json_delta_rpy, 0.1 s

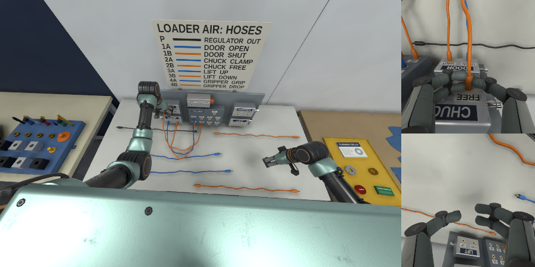R 366 -341 127, 23 12 -96, -48 88 0, 22, tips 0 -20 129, 12 19 130, -12 19 130. L 600 244 161, 22 -1 -98, 2 100 0, 7, tips 0 13 130, 12 -10 132, -12 -11 132. Base. Camera 112 3 787, 51 3 -86, 6 -100 0

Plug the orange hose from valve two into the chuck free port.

{"right": {"position": {"x": 1.3, "y": 0.1, "z": -0.4}, "grip": 0.18}, "left": {"position": {"x": 1.3, "y": 0.1, "z": -0.8}, "grip": 0.00}}
